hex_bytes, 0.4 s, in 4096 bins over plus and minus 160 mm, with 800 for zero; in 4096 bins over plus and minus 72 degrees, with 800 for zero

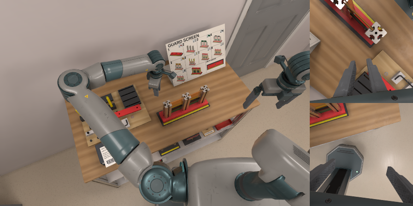R 435 706 352, 0 100 0, 100 0 -1, 128. L -12 872 529, 1 100 1, -25 1 -97, 27. Base. Camera 1084, -3 89 46, 100 3 0

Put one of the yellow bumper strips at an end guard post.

8027FB8008008008000003D597D8727FC7FE9BCCA4800800800
